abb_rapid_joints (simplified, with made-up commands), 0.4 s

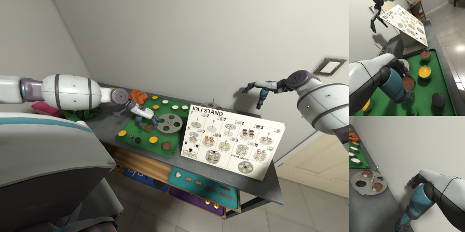R joints 95 11 -68 50 90 -50 -30, 958 103 196, 12 18 -98, 52 83 21, 119, tips 21 -14 152, 30 130 154, 6 130 154. L joints 95 107 -102 122 106 -35 -43, 409 503 79, 1 0 -100, -74 67 0, 46, tips 21 -25 153, 33 -93 155, 9 -91 154. Torso joints 506. Base. Head 42 43. Camera 157 55 631, 54 49 -69, 67 -74 0
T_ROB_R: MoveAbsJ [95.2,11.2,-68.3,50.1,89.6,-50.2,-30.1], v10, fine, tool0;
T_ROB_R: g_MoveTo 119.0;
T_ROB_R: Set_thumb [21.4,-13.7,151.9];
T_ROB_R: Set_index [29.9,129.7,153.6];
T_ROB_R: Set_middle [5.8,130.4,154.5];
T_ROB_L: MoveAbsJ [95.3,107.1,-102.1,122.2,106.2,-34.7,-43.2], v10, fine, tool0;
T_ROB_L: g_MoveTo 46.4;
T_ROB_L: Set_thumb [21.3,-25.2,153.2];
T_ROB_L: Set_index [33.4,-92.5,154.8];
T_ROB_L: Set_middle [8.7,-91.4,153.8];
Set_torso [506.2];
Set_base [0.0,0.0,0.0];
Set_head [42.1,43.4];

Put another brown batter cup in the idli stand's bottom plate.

T_ROB_R: MoveAbsJ [95.5,11.4,-68.4,50.8,89.4,-50.2,-29.6], v10, fine, tool0;
T_ROB_R: Set_thumb [21.2,-13.5,151.9];
T_ROB_R: Set_index [30.0,129.5,153.6];
T_ROB_R: Set_middle [5.7,130.2,154.5];
T_ROB_L: MoveAbsJ [95.7,96.7,-95.5,117.5,102.2,-38.5,-33.1], v300, fine, tool0;
T_ROB_L: g_MoveTo 31.8;
T_ROB_L: Set_thumb [22.4,-42.1,150.1];
T_ROB_L: Set_index [32.4,-83.3,153.5];
T_ROB_L: Set_middle [8.7,-83.6,152.0];
Set_torso [504.4];
